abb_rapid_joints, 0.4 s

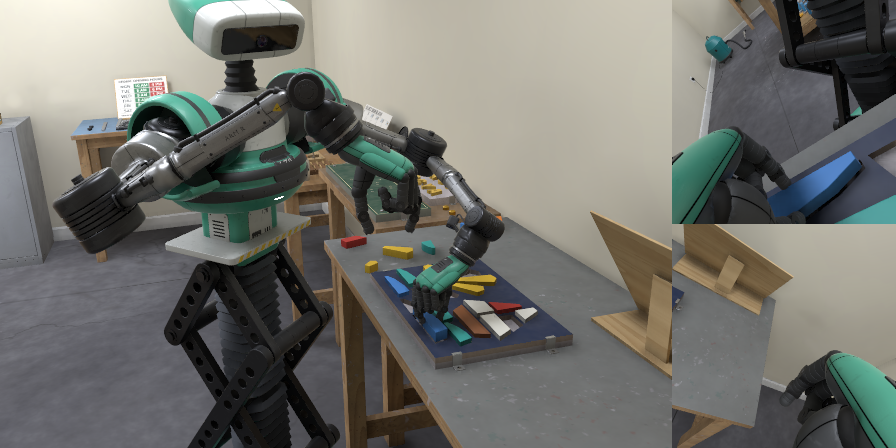R joints 72 69 -46 109 86 -80 8, 476 -262 1219, 1 0 -100, 87 49 1, 27, tips 15 18 125, 15 76 126, 7 44 74, -10 40 66, -21 39 60. L joints 62 38 -83 85 108 -76 -92, 386 88 896, -3 -1 -100, 65 76 -3, 12, tips 15 -29 125, 15 -66 125, 7 -44 66, -10 -42 59, -22 -41 53. Torso joints 364. Base. Camera 888 -1049 1522, -51 80 -32, 85 52 -5
T_ROB_R: MoveAbsJ [72.4,68.6,-46.1,109.4,86.3,-79.7,7.9], vmax, fine, tool0;
T_ROB_R: g_MoveTo 26.7;
T_ROB_R: Set_thumb [15.2,18.0,124.5];
T_ROB_R: Set_index [15.1,75.8,125.7];
T_ROB_R: Set_middle [6.5,43.7,74.5];
T_ROB_R: Set_ring [-10.2,40.1,66.1];
T_ROB_R: Set_little [-21.3,39.5,59.7];
T_ROB_L: MoveAbsJ [62.4,37.8,-82.6,84.6,107.7,-76.4,-92.2], vmax, fine, tool0;
T_ROB_L: g_MoveTo 11.5;
T_ROB_L: Set_thumb [15.0,-28.8,124.8];
T_ROB_L: Set_index [15.3,-66.3,125.5];
T_ROB_L: Set_middle [6.6,-44.4,66.0];
T_ROB_L: Set_ring [-10.4,-41.5,58.5];
T_ROB_L: Set_little [-21.6,-41.1,53.1];
Set_torso [363.8];
Set_base [0.0,0.0,0.0];

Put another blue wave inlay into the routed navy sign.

T_ROB_R: g_MoveTo 27.1;
T_ROB_R: Set_thumb [15.1,17.5,124.6];
T_ROB_R: Set_middle [6.6,43.7,74.1];
T_ROB_R: Set_ring [-10.3,40.4,65.8];
T_ROB_R: Set_little [-21.0,39.5,59.9];
T_ROB_L: MoveAbsJ [61.6,37.1,-82.8,83.3,107.3,-75.9,-93.1], vmax, fine, tool0;
T_ROB_L: g_MoveTo 0.0;
T_ROB_L: Set_thumb [15.0,-34.6,123.5];
T_ROB_L: Set_index [16.1,-60.0,123.5];
T_ROB_L: Set_middle [6.6,-44.4,65.9];
T_ROB_L: Set_ring [-10.6,-41.8,58.3];
T_ROB_L: Set_little [-21.1,-41.0,53.0];
Set_base [-0.1,0.2,0.0];
